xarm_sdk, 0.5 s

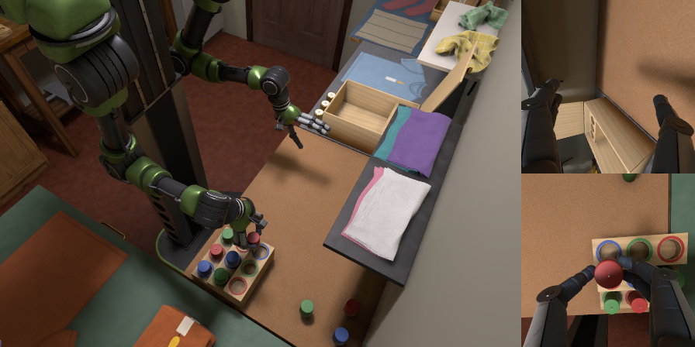R 389 -189 954, 31 0 -95, 1 -100 0, 30, tips 0 -24 145, 12 21 146, -12 24 147. L 375 213 1001, 84 0 -54, -54 0 -84, 126, tips 0 75 145, 12 -75 147, -12 -74 147. Base. Camera 647 -572 1909, -31 50 -81, 86 51 -1
right.set_servo_cartesian([388.6, -188.6, 954.2, -180.0, -17.9, 0.6])
right.set_gripper_position(202)
right.move_thumb(0.0, -24.3, 145.2)
right.move_index(11.5, 21.3, 146.1)
right.move_middle(-11.5, 24.1, 146.5)
left.set_servo_cartesian([375.5, 213.1, 1001.1, -123.0, 0.0, -89.7])
left.set_gripper_position(850)
left.move_thumb(0.0, 75.3, 145.2)
left.move_index(11.5, -74.6, 146.6)
left.move_middle(-11.5, -74.0, 146.6)
base.move(0.0, 0.0, 0.0)

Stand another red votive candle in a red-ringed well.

right.set_servo_cartesian([348.6, -188.3, 919.2, -179.8, -18.0, -2.0])
right.set_gripper_position(103)
right.move_thumb(0.0, -13.5, 142.3)
right.move_index(11.5, 15.0, 144.2)
right.move_middle(-11.5, 14.1, 143.6)
left.set_servo_cartesian([375.3, 213.1, 1001.1, -123.1, -0.1, -89.7])
left.move_thumb(0.0, 75.5, 145.1)
left.move_index(11.5, -74.5, 146.6)
left.move_middle(-11.5, -73.7, 146.1)
base.move(0.1, 0.0, 0.0)
